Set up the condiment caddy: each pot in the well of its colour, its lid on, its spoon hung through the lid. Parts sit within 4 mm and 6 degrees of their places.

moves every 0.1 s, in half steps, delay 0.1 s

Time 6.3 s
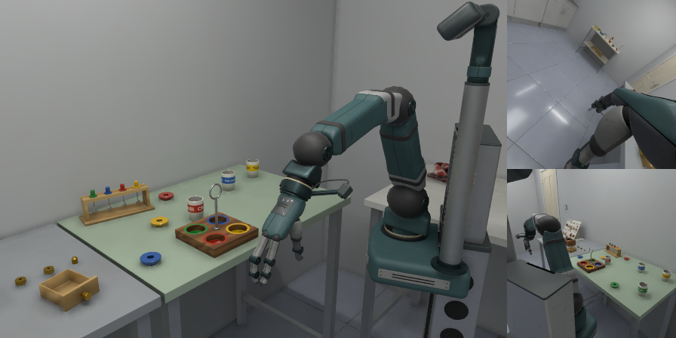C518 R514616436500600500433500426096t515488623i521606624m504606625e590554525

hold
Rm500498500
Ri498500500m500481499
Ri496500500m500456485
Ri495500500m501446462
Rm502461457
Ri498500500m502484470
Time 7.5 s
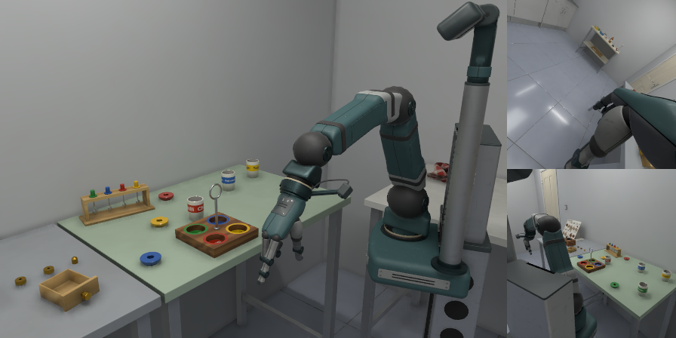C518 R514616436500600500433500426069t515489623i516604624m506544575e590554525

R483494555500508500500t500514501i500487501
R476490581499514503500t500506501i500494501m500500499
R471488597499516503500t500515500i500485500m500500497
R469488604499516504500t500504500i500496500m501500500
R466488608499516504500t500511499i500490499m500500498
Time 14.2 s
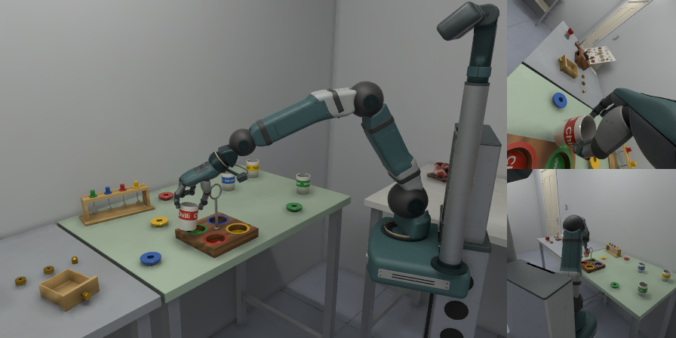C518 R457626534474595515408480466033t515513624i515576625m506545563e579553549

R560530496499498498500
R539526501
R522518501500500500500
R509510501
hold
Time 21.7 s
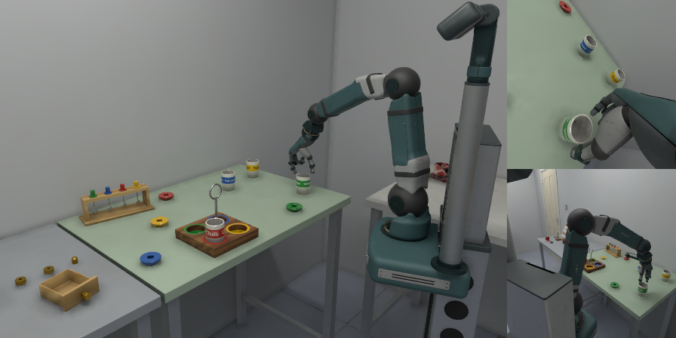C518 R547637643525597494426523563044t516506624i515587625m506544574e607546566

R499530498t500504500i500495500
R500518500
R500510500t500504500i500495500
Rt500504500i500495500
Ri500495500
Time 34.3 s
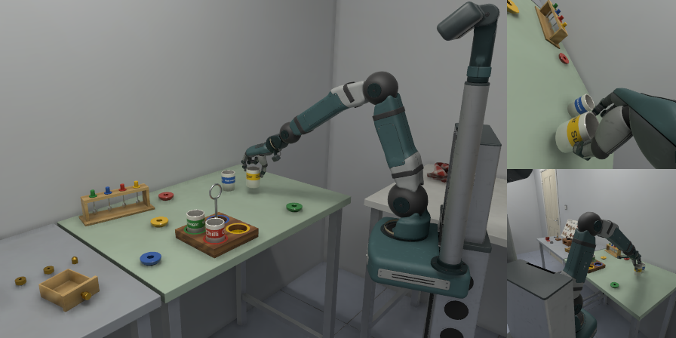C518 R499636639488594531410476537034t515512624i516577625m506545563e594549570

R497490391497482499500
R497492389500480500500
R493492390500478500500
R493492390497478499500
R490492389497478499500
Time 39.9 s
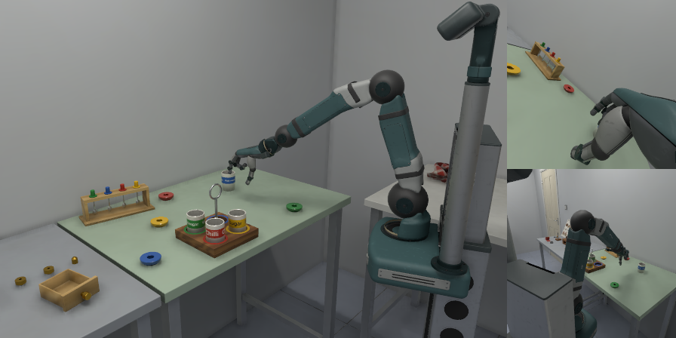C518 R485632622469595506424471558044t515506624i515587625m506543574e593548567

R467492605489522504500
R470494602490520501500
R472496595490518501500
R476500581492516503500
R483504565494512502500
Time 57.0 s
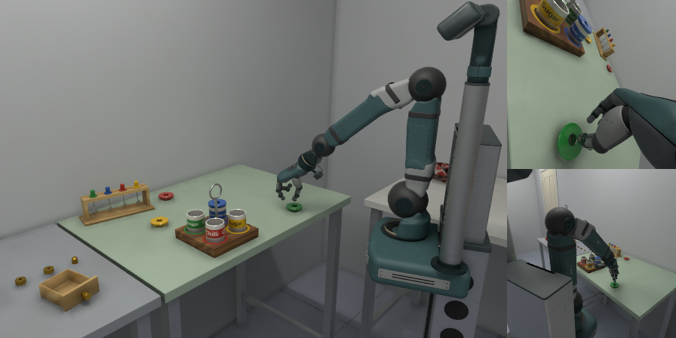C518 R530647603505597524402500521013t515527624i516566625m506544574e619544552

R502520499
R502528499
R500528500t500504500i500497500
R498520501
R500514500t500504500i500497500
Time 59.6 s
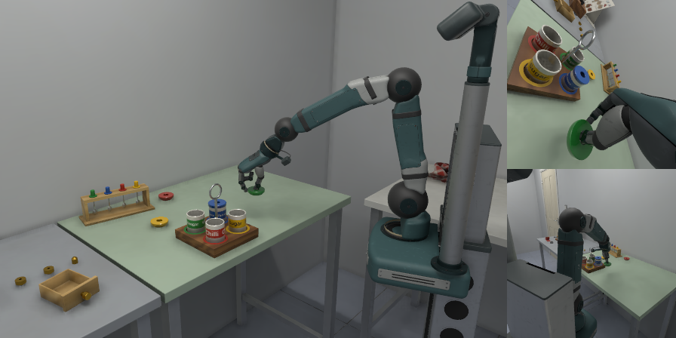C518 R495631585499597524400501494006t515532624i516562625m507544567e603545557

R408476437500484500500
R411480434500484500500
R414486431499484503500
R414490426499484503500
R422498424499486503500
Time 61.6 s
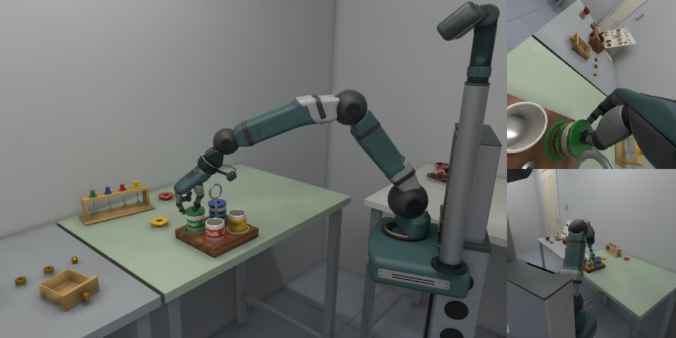C518 R452635547493597523406502465006t515532624i516562625m507544567e567560552

hold
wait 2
Rt500503499i500498499
Rt499500500i500499500
R501496502t500498500i500502500
R501492502t500496500i500504500
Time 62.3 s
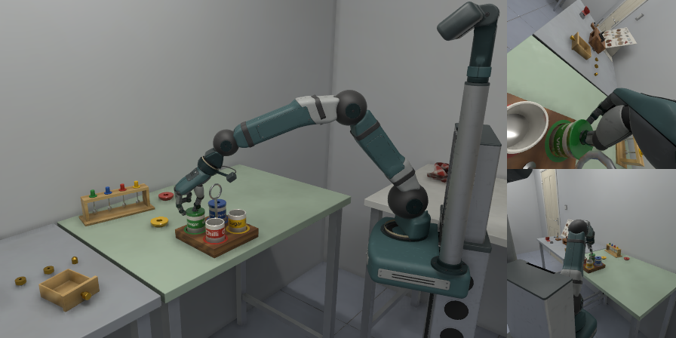C518 R452635547493597523406502465007t515531624i515563626m507544567e567560552

R500482500
R495474504t500496500i500503500m500500502
R481478511501500502500t500486500i500514500
R468490522501502504500t500479500i499521500m500500502
R453498529502502506500m500500505
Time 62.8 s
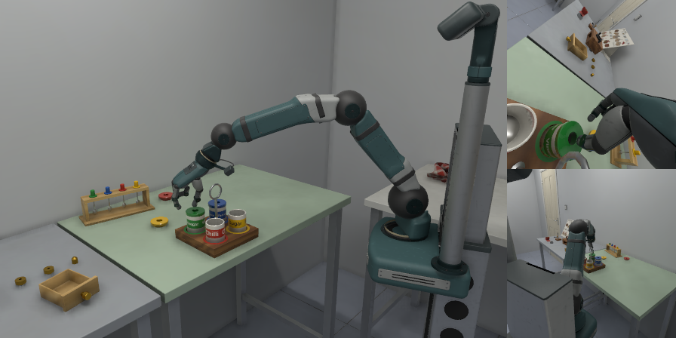C518 R450630549492597524406501465024t515520625i515574626m507544568e567560552

R445504537503502508500
R434512547505502507500i500502500m500500504
R425520557506502506500
R427536562508500504500
R437548561509498501500
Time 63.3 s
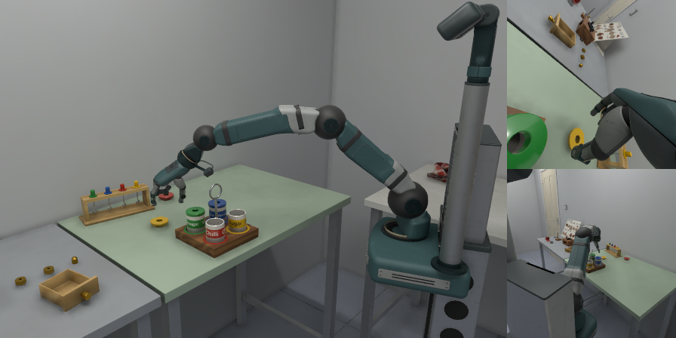C518 R430635563488595529406498467044t515506624i515587626m507544574e551575557

R456554550506498500500
R475552537504500501500
R489540523
R495528510
R499514504
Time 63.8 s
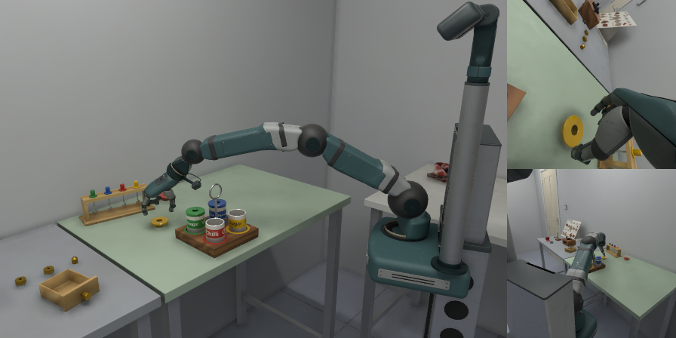C518 R423646571489594532406500467044t515506624i515587626m507544574e543585560

R501504502500500500500
hold
hold
R500510500
R502520499
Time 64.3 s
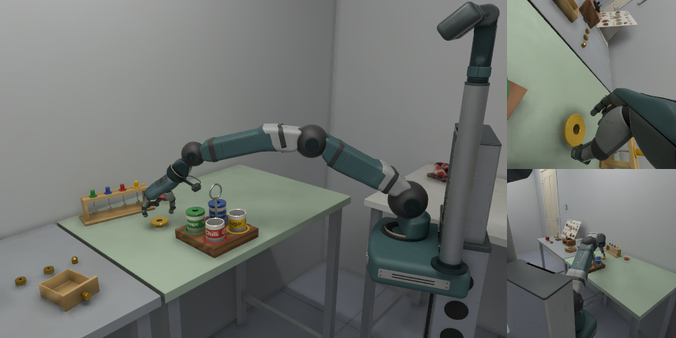C518 R423647572488594532406500467044t515506624i515587626m507544574e543586560

R502528499
R500528500t500505500i500496500
R500522500
R500512500t500505500i500496500
R500504500t500504500i500496500
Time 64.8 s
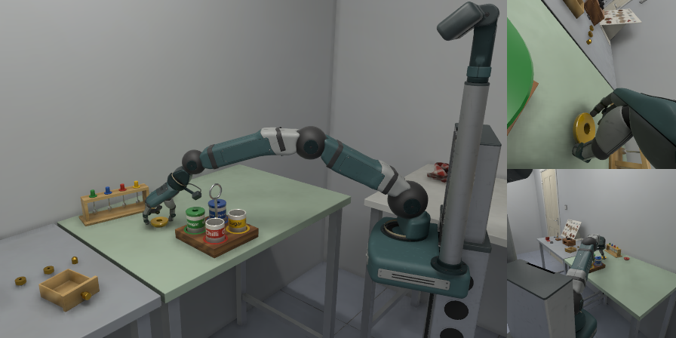C518 R424654572489594532406500467038t515511624i515583626m507544574e542587560

Ri500495500
Rt500499500i501500500
Rt501503500i501496500m500500499
Rt501508499i501493499m500500497
hold
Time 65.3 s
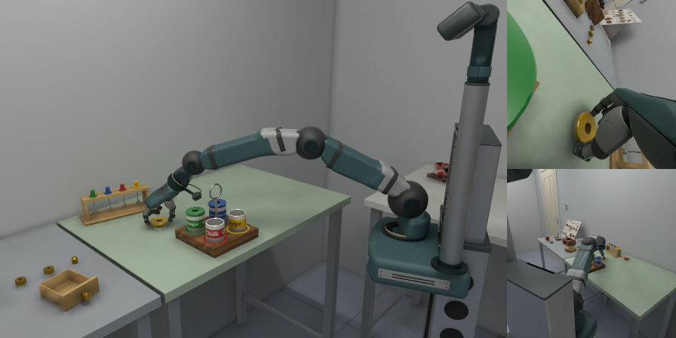C518 R423654572489594532406500467036t515511624i515581626m507544573e542587560

Rt501509499i500492499m500500497
Rm500500497
R500496500m500500497
R501482502m500500497
R504464501
R518440504m500500497
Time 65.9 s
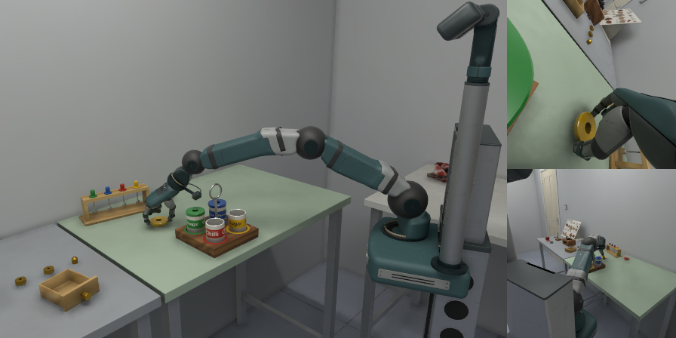C518 R423653572488594532406500467034t515513624i515581625m507544568e542587560

R532424508500502500500
R556420510t500508500m500500497
R576430511499504498500
R593440511
R601452509499504498500m500501499
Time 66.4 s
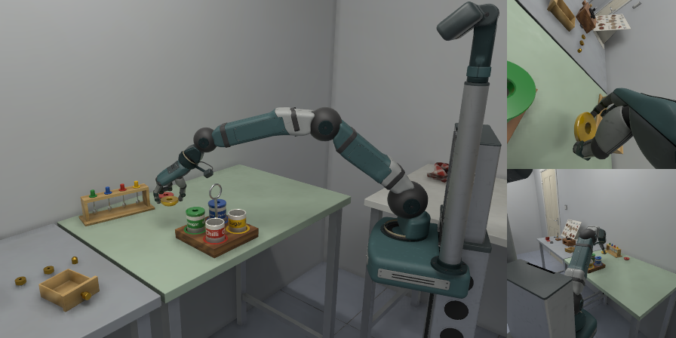C518 R435634573489594532405500468035t515513624i515581625m507544564e554571560

R606462505
R608468500
R608474493499502498500
R610478488
R610480480499498498500
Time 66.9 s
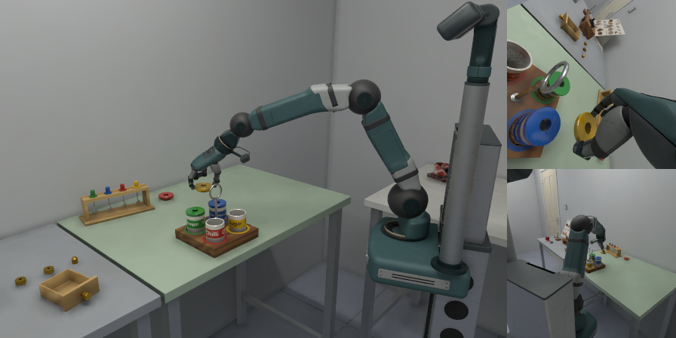C518 R463624574489594532404499471035t515513625i515581625m507545563e581552558

R604484469499496498500
R595490456499494498500
R577498443499490498500
R549512434499486498500
R518526430499484496500
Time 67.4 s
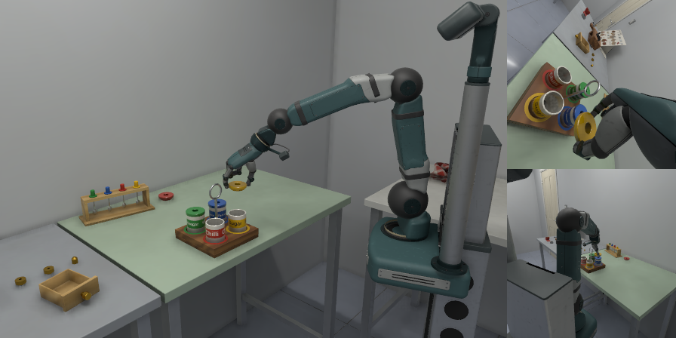C518 R490621564487594532406499466035t515513625i515581625m507545563e606545554

R491536439499486496500
R479540452499490498500
R479534469500494500500
R485524482
R494510489
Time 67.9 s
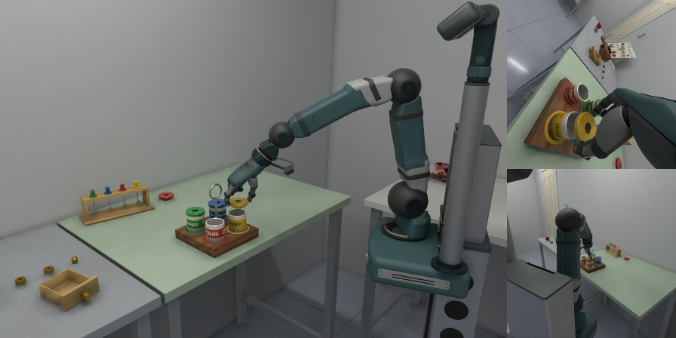C518 R489630551486594531410501456035t515513625i515581625m507545563e602545553

hold
R501500497500500500500
R500500500
R500500500
R500506500
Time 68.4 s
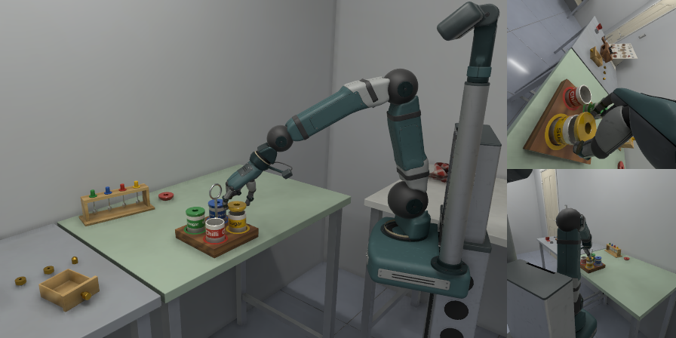C518 R488631549485594530410500456035t515513625i515581625m507545563e601546553

R500514500499500498500
R500518500
R500518500
R500512500
R500506500
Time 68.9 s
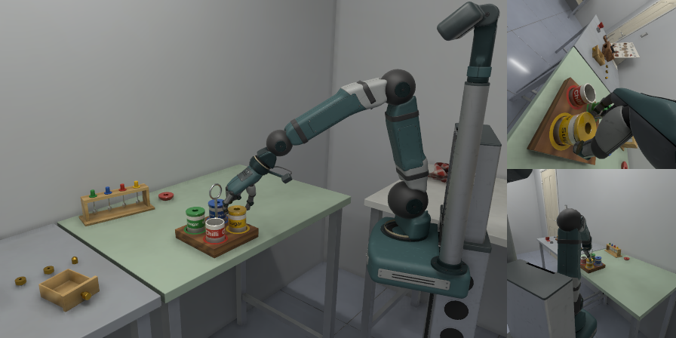C518 R488635549486594530410501456035t515513625i515581625m507545563e599546553

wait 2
R500500500
hold
Rt500506499i501494500
Rt500502500i500498500
R501498502t500499500i500501500
R501496502t500497500i500503500
R500492500t500496500i500504500
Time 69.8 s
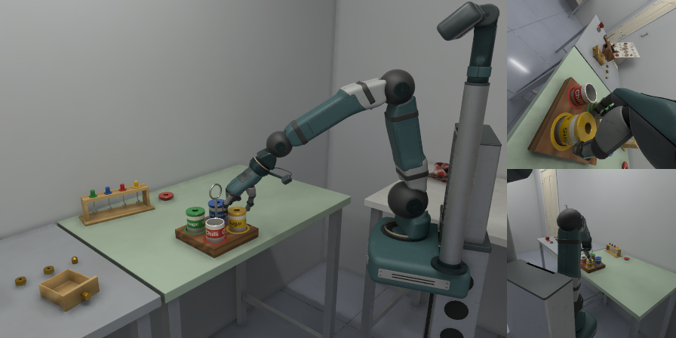C518 R488635549486594530410501456037t515512624i515582625m507545563e599546553

R501484502
R504476505500502500500m500499504
R513478519499506503500m500498507
R525486534496512506500m500498507
R533488550494518508500m500500506
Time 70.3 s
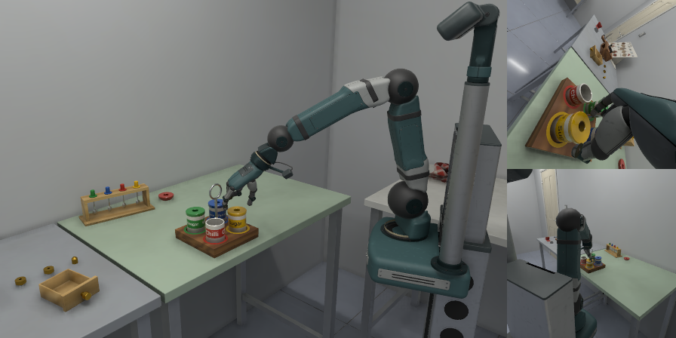C518 R489631551486594530409500458042t515508624i515585625m507543567e602545553

R539490562495522510500m500501504
R544492576494526513500m499501503
R546490588494530513500
R544490593493532511500m500500501
R540492596493534511500
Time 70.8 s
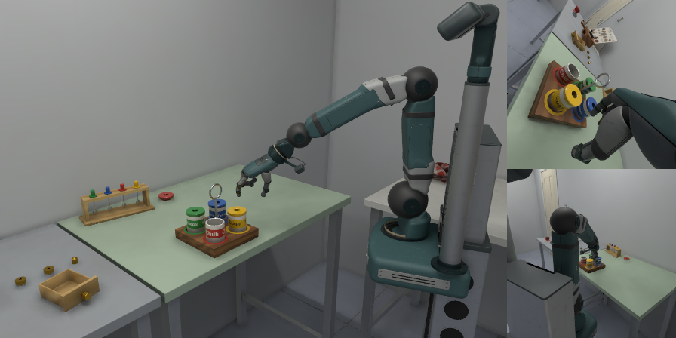C518 R500628568482595527403488479042t515507624i515585625m506544574e616544554

R537492597493534511500
R535492598495534510500
R533492599495534510500
R531492599495534510500
R530492602495534510500
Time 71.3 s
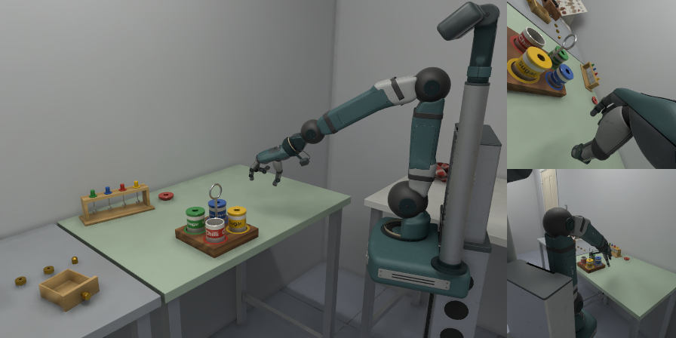C518 R509626593481594527403477511042t515507624i515585625m506543574e622544551

R529490604496534512500
R528490609493534511500
R527490611493534511500
R527490611495534510500
R526488614495532510500
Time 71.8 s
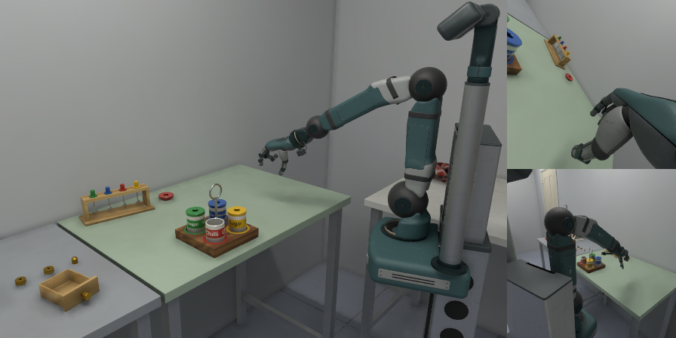C518 R516624619480594527414470542042t515507624i515585625m506543574e619544552

R526490614494532508500
R528492613494530508500
R529490611494528508500
R528488609494526508500
R527490607496524506500
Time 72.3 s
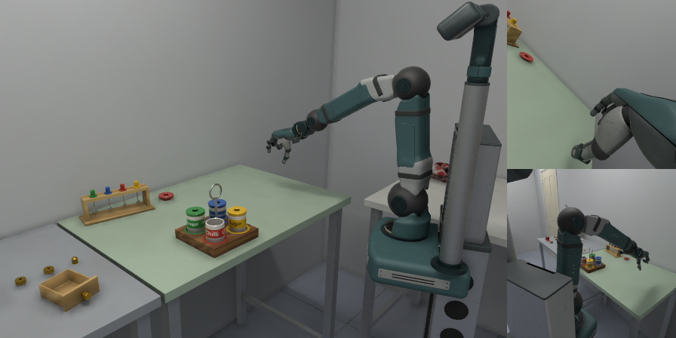C518 R522621648479594527433466566042t515507624i515585625m506543574e610545559

R528492603498520505500
R524492587501516502500
R520492569500512500500
R515496548
R510498533502504499500
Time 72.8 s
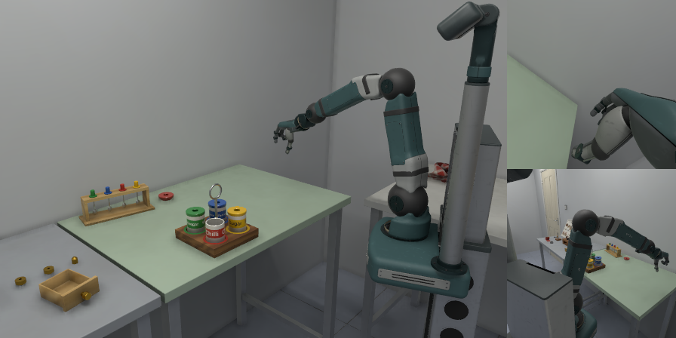C518 R528618672480594527446467577042t515507624i515585625m506543574e604547570

R506498517
hold
hold
hold
B500500503
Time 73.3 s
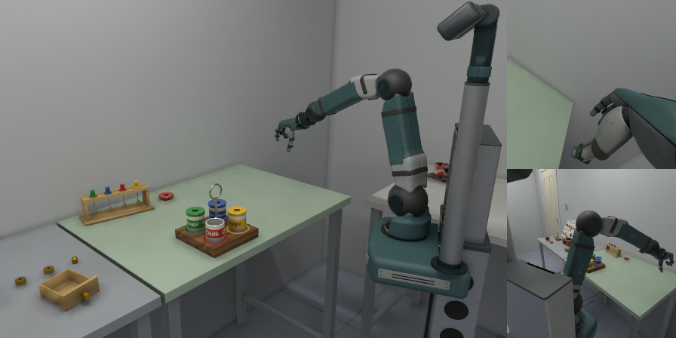C518 R530618676481594528448466578042t515507624i515585625m506543574e603547572

B500500512
B500500526
R497500499 B500500540
B500500551
R499500498 B500500560
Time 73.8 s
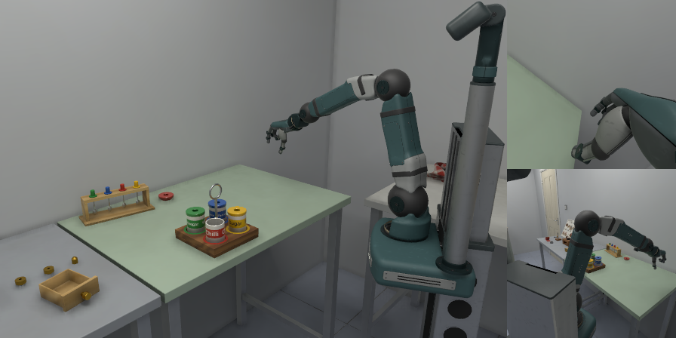C518 R518618666479594526441466573042t515507624i515585625m506543574e602547570

B500500567
B500500572
B500500574
B500500574
R499500498 B500500571
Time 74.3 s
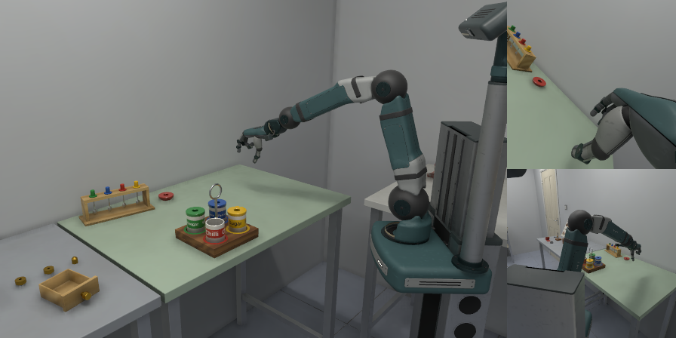C518 R491618633473594520424466555042t515507624i515585625m506543574e597547562

B500500566
B500500558
R500500500 B500500548
R501500502 B500500536
B500500523
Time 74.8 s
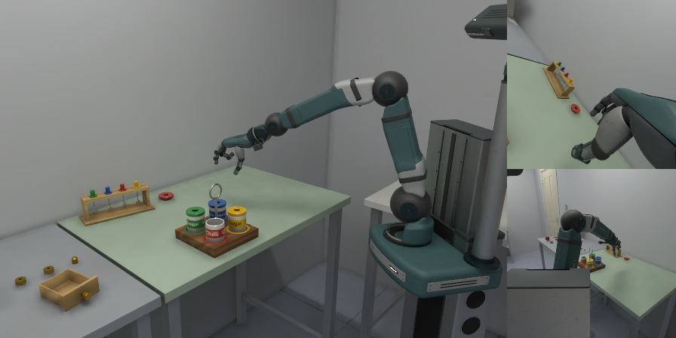C518 R476618600469594513413466537042t515507624i515585625m506543574e595547554

B501500510
R501500502 B508500502
B521500499
R496502499 B536500499
R493502498500500500500 B548500499
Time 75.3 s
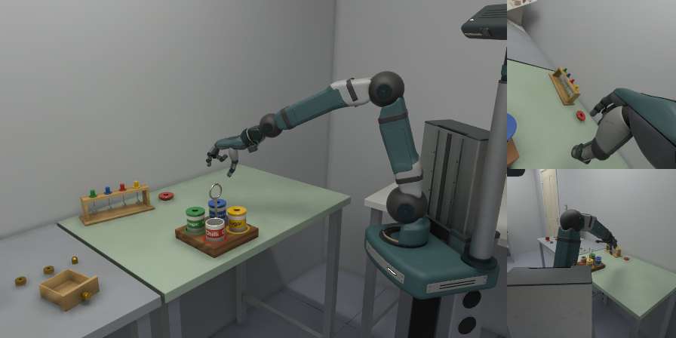C518 R469618595468594513413466534042t515507624i515585625m506543574e591547552

B555500499
B555500499
B549500499
B539500499
B526500500
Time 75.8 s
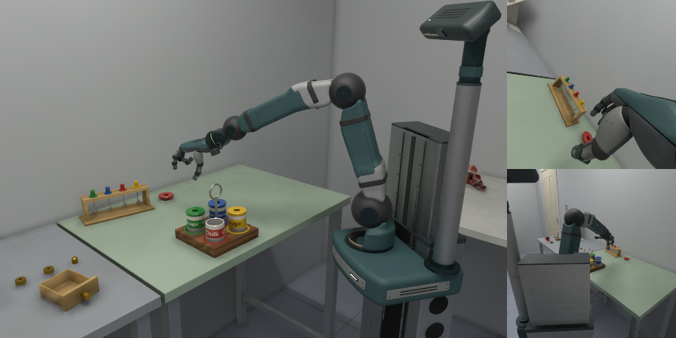C518 R442618588468594513413466535042t515507624i515585625m506543574e564547545

hold
R504498501
hold
hold
hold
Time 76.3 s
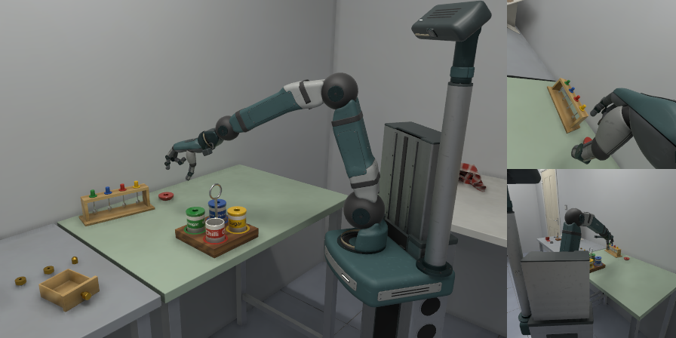C518 R438618587468594513413466535042t515507624i515585625m506543574e558547544

hold
hold
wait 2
R500494500e500494500
R500484500e500484500
R500472500e500472500
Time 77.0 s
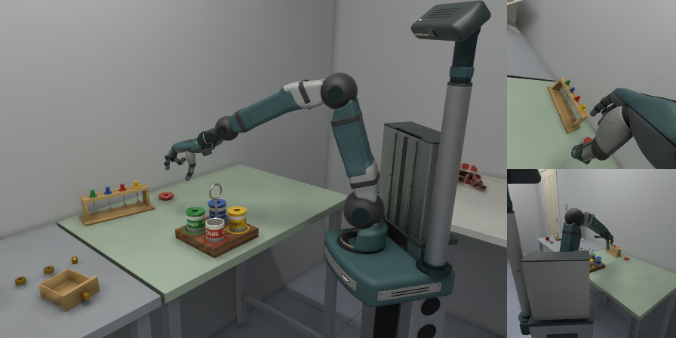C518 R438618587468594513413466535042t515507624i515585625m506543574e558547544

R500464500e500464500
R500456500e502460499
R500448500e504458499
R500450500e502458499
R500456500e500458500
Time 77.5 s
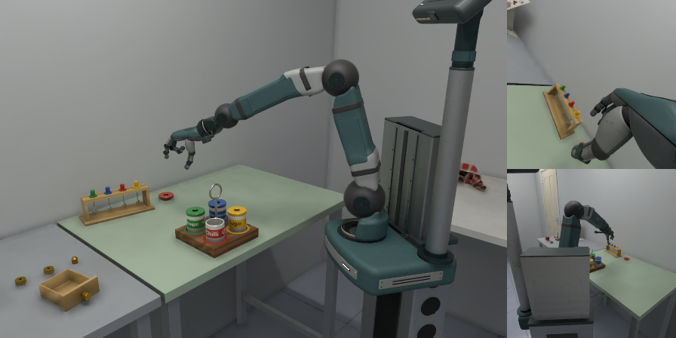C518 R438605587468594513413466535042t515507624i515585625m506543574e558535543

R500460500e500458500
R500460500e500458500
R500462500e498458501
R500460500e498458501
R500458500e500458500
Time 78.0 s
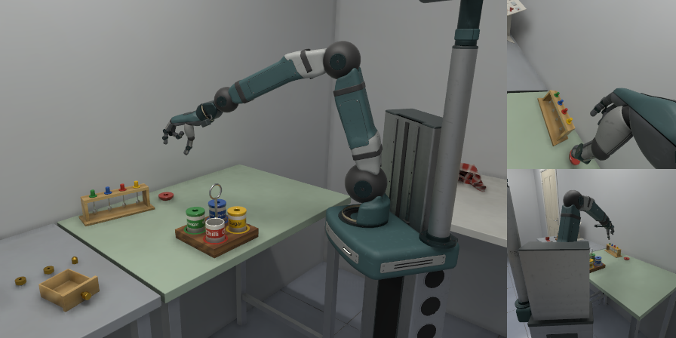C518 R438595587468594513413466535042t515507624i515585625m506543574e558526544

R500456500e500458500
R500456500e500458500
R500460500e500458500
R500462500e500460500
R500462500e500460500
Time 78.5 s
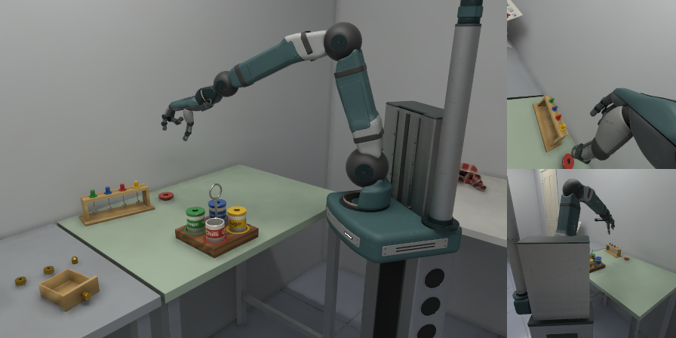C518 R438583587468594513413466535042t515507624i515585625m506543574e558514543

R500458500e500460500
R500460500e500460500
R500462500e500460500
R500460500e500460500
R500460500e500460500
